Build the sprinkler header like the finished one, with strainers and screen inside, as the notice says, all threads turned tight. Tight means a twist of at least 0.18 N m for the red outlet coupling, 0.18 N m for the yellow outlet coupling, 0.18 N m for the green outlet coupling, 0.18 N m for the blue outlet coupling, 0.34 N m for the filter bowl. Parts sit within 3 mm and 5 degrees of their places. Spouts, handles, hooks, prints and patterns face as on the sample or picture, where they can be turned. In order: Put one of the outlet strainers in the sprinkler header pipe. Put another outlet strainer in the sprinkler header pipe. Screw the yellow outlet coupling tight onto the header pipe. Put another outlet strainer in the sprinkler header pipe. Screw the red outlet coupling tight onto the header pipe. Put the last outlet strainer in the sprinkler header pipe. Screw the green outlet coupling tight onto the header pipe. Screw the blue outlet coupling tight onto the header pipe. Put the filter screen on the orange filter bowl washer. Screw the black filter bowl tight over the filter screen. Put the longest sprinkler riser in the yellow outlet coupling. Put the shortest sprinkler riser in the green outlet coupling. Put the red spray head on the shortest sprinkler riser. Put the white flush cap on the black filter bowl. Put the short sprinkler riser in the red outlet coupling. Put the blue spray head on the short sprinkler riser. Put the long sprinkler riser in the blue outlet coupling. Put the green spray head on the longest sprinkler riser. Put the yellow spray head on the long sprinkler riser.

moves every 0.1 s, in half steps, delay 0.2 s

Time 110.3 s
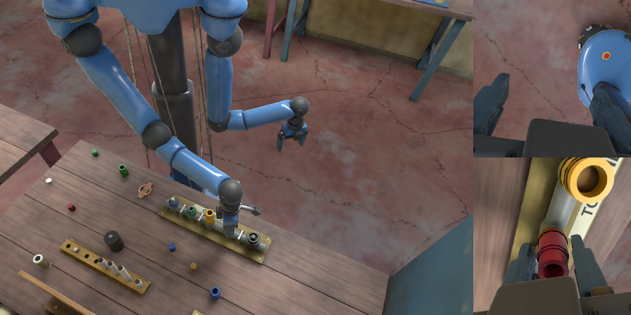C552 R502767376500600500486500599043e440704426 L567769473500600500405500468094e490733475

R499500501500402500500
R500500500500402500500
R500500500500402500500
R500498500500400500500
R500498500500400500500
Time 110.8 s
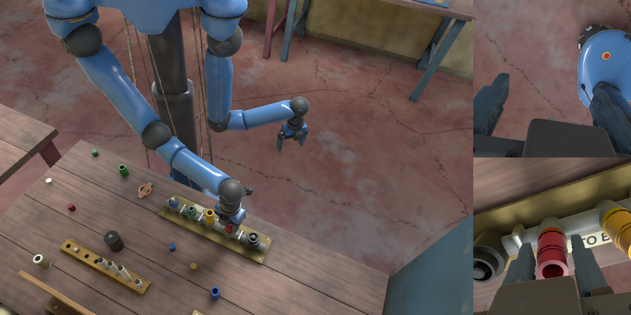C552 R502767376500600500412500547043e440704426 L567769473500600500405500468094e490733475

R500500500500402500500
R500500500500410500500
R499500501500444500500
R499500501500480500500
R500500500
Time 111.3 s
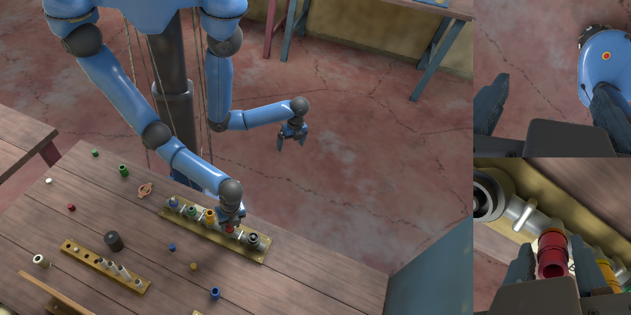C552 R502767376500600500412500453043e440704426 L567769473500600500405500468094e490733475

hold
R500498500500500500460
R500498500500500500460
R500500500500500500460
R500500500500500500461
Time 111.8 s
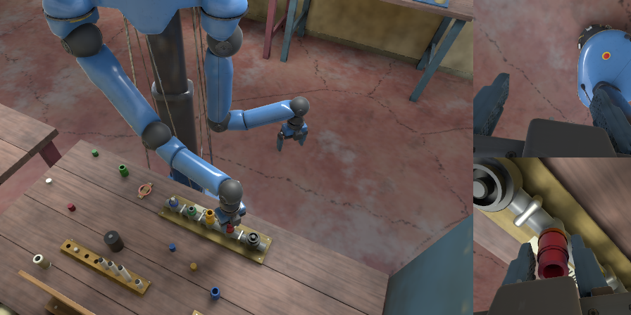C552 R502767376500600500414500449043e440704426 L567769473500600500405500468094e490733475

hold
hold
R499500501500508500500
R499500501500546500500
R500500500500582500500
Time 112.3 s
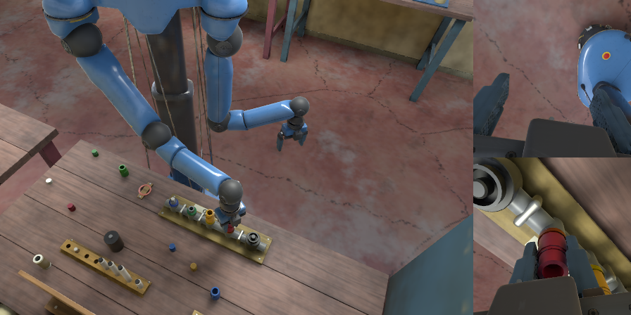C552 R502767376500600500414500450032e440704426 L567769473500600500405500468094e490733475

R500500500500562500500
hold
hold
hold
R500500500500504500514
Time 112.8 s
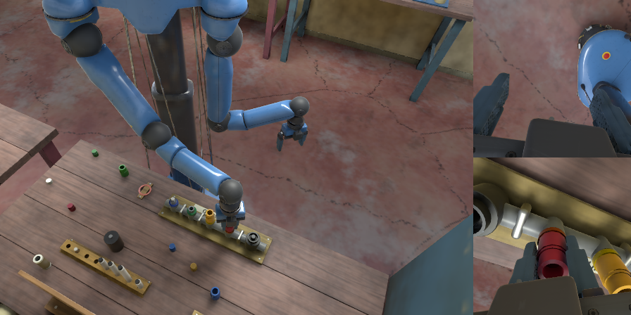C552 R502767376500600500401500486032e440704426 L567769473500600500405500468094e490733475

hold
hold
hold
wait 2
R500484500
R500460500
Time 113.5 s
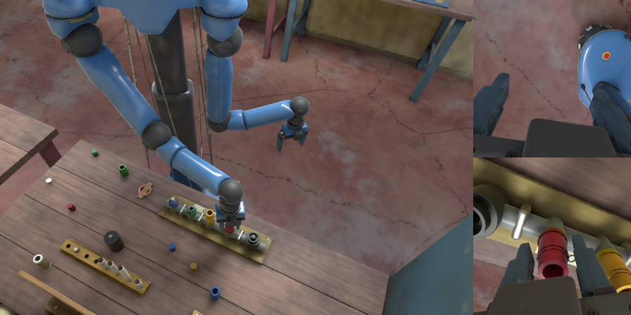C552 R502767376500600500401500488046e440704426 L567769473500600500405500468094e490733475

R484444499499502499500
R457440495496504499500
R429456490494504500500
R406480485492506500500
R396496483489506500500
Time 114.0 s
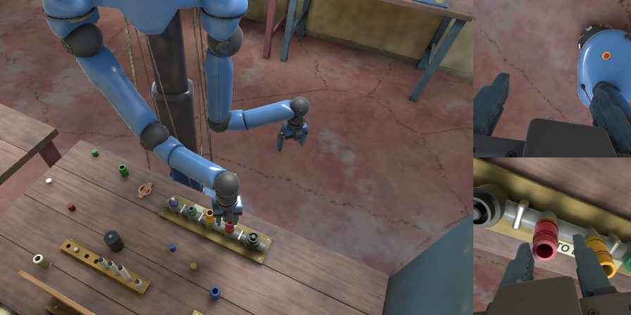C552 R498756375501600498401501490046e437707427 L567770473500600500405500468094e490733475

R394500483490506502500
R396500483490506502500
R396500483490506502500
R396500483489506500500
R396500483489506500500
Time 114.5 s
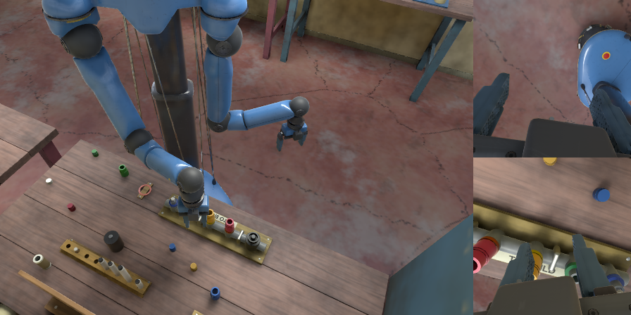C552 R471754371501599489400500495046e419720433 L567769473500600500405500468094e490733475

R396500483490508502500
R396500483490508502500
R398500485490506502500
R398500485490506502500
R398500485490506502500
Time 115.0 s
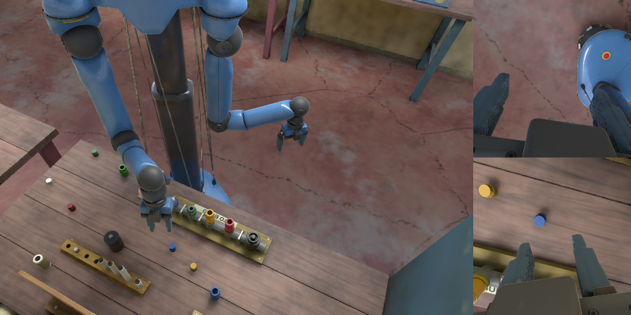C552 R442754366500598479400501502046e404728441 L567769473500600500405500468094e490733475

R396500483490506502500
R398504485493508502500
R398512485496508501500
R399518486501506501500
R402524489507506501500
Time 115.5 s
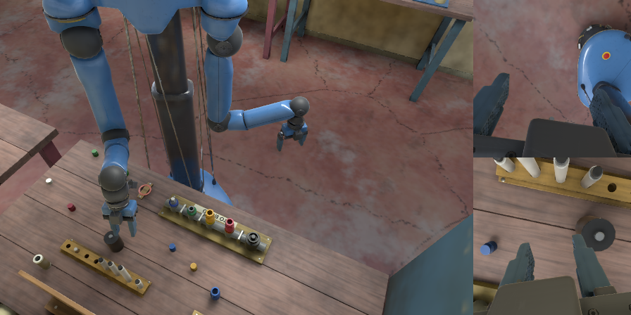C552 R413754362498596471400501508046e394731448 L567769473500600500405500468094e490733475

R404532490511506500500
R405540492518506498500
R409546493523506497500
R415550496525506497500
R426546498525506497500
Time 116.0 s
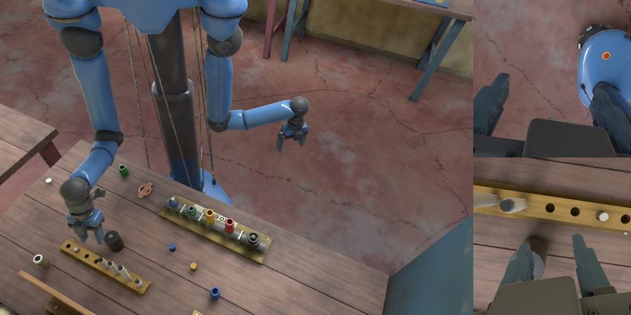C552 R386762359498598480401500513046e388731446 L567769473500600500405500468094e490733475

R446536498521504498500
R469522500514502500500
R487508502
hold
hold
